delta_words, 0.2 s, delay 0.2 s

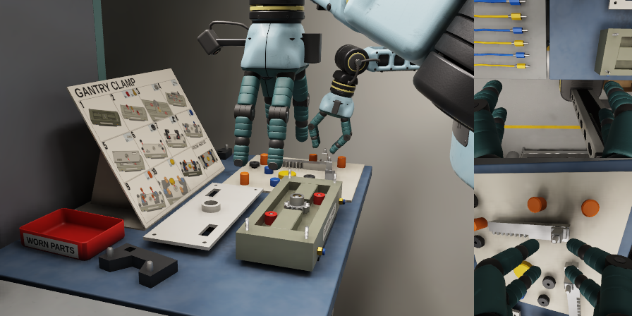R 228 296 1218, -23 97 7, 93 24 -28, 30, tips 18 -23 131, 19 23 131, -19 23 131, -19 -23 131. L 43 132 551, 0 100 0, 33 0 94, 112, tips 19 66 131, 19 -66 131, -19 -66 131, -19 66 131. Base. Camera 370, 0 26 96, 100 0 0

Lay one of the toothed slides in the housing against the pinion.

R down 32 near 1 cw 1 close 1t500500500i500499500m500500500r500500500 B500500500
